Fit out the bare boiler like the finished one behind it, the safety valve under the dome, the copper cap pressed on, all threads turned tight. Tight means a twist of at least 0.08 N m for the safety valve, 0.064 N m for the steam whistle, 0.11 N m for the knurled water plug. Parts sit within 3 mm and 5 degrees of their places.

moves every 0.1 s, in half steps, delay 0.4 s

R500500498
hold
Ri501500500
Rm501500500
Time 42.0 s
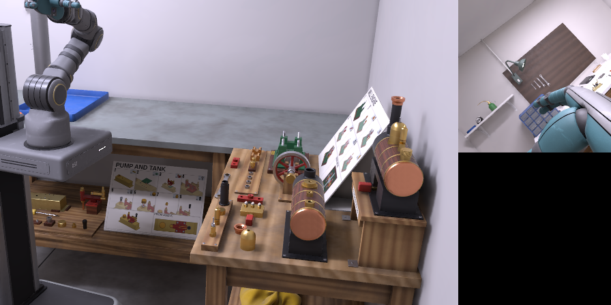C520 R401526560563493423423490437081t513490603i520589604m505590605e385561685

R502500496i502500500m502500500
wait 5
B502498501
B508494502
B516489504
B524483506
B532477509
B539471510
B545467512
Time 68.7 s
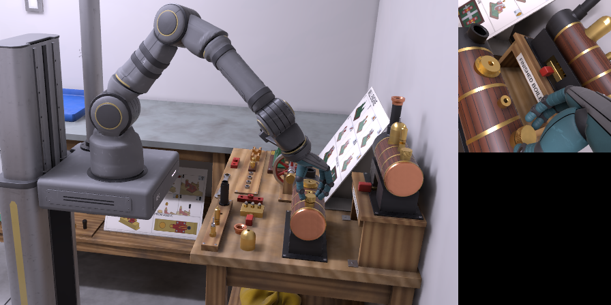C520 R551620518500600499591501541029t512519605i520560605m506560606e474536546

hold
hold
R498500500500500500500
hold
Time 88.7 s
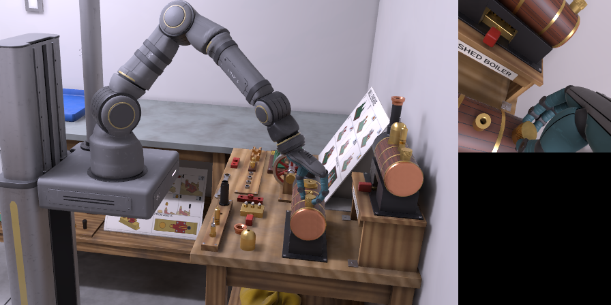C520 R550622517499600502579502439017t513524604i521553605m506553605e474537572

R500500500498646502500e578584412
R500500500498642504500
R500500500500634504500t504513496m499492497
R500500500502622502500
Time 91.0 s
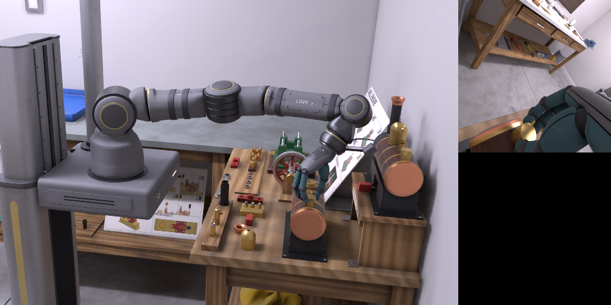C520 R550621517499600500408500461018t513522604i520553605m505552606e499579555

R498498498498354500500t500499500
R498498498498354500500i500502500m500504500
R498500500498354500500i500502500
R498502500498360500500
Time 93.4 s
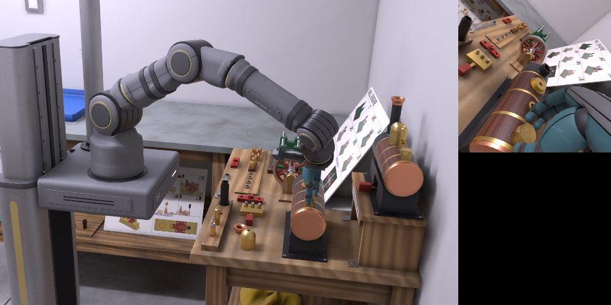C520 R550621517500600500528500596028t513519604i521559605m505560605e482550529

hold
hold
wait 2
R500500500500502500500t500505500i499495500m501495500
R500500500500504500500
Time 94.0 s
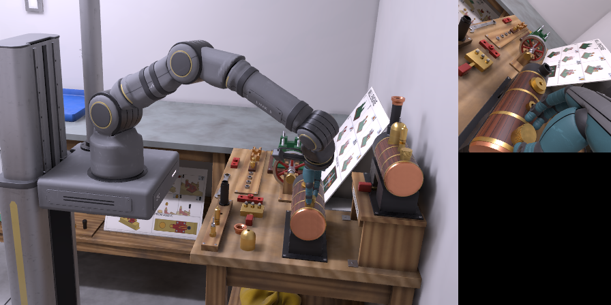C520 R551621518500600501529500596028t513519604i521559605m505560605e482551530

R500498500500506500500t500505500i500495500m500494500
R500498500500506500500t500499500i500495500m500494500
R500498500500506500500i500495500m500494500
R500500500500512500500t500502500i500498500m500499500
R500500498498552500500t501509498i500499499m500498498
R500500498498598500500t501515496i499497498m499495497
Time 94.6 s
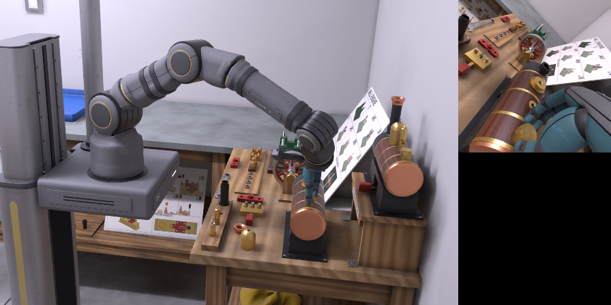C520 R550621518500600500531500595021t513522605i520555605m506555606e482550530

R500498500500632500500t502518495i499494498m499493497e440414558
R500498500500642500500t502516495
R500498500500644500500i499493498m500493497
R500500500500640500500
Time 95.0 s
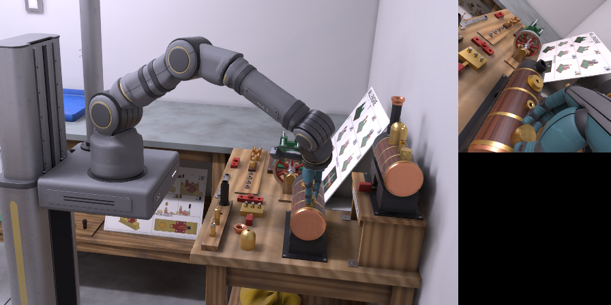C520 R551621518500600500541500591019t512521605i520552606m506553606e480548531

R500500500500626500500
R500500500500610500500
R500502500500602502500
R500504500498602502500e545552664
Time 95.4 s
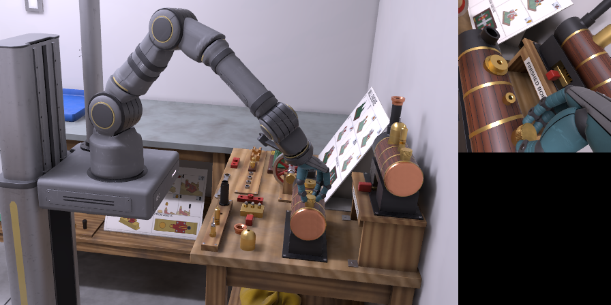C520 R551622517500600500595500531017t512523604i520552605m505552605e470534541

R500500498498606502500
R502498498496614502500
R502496498496626502500t506513497i497492498m499491497
R502494500496636502500
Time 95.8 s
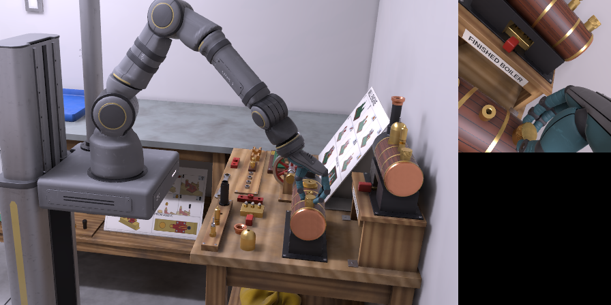C520 R550622517500600502592501460017t512524604i521553605m505553605e469531557

R504496502496642502500t509514496i498491497
R504498502496622502500
R504498502496578502500t514514497m500497499
hold
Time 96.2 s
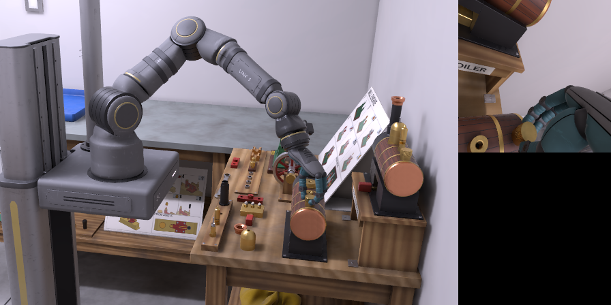C520 R550622517500600502546502411015t508524604i521553605m505552605e479549586

hold
R508498501t509510497i498494498m500497498
hold
Rt509509497i499494498
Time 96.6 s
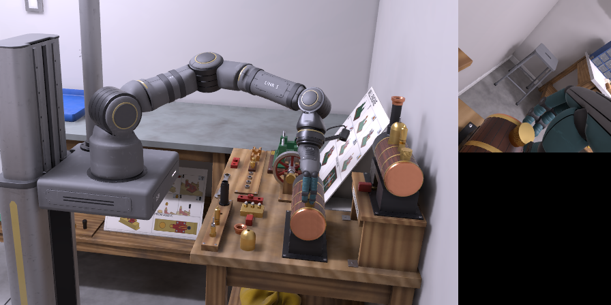C520 R549622517500600500474500403011t504527603i520551605m505548604e489568587

R508498501500502500500t510502500i499499499m501503500
R508498501502482500500t509494502i500505500m501509501e495498510
R508498501502436500500t509491502i500507500m501510501
R506498499500390502500t509493501i500506500m500509501
R500500500500364502500t506495500m500504500
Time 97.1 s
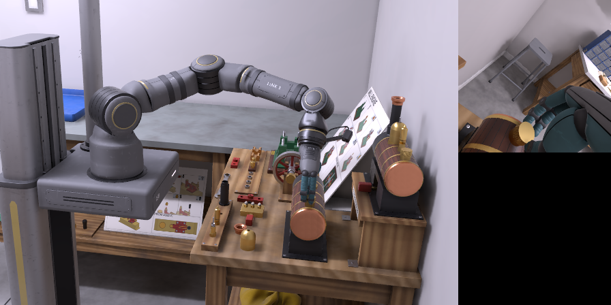C520 R549622517500600500471500404010t503528602i520552605m505549604e489569587

R498500498498362500500t502498500i500501500m500501500
R498504498500368500500t499500500
R500504498500376500500
R502496500500386498500e444400325
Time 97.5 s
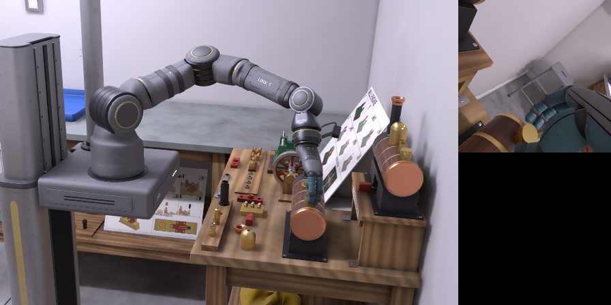C520 R551621517500600501512501401028t513519604i520559605m506560605e486564590

R504490498498396496500
R504488498498396498500
R504492498500384498500
R504494498502370498500
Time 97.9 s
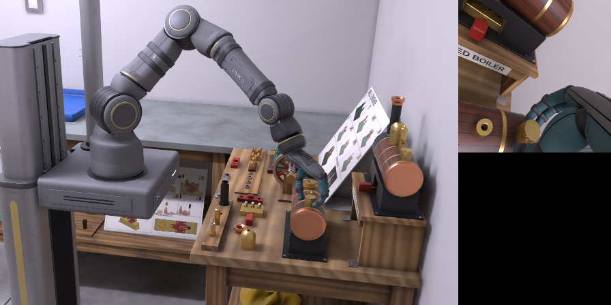C520 R550623518498600501580502439029t513518604i520560605m506560605e475538574

R502498498504362498500
R502498498504358498500
R500500498502358500500
R498502498502358500500
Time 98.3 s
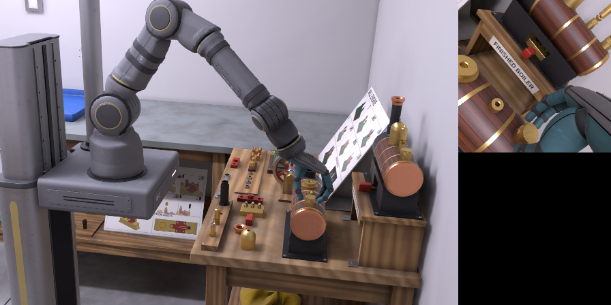C520 R550622518499600499600501502029t513519604i520560605m506560605e468531549

R496502498502360502500t500501500
R496502496502374502500
R496502496502418502500
hold
